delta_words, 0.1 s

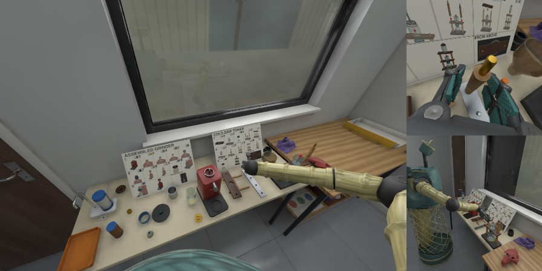R 321 757 649, 21 71 67, 95 0 -30, 48. Base. Camera 838, 0 60 80, 100 0 0

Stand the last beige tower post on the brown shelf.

R right 0 close 37 B500500500
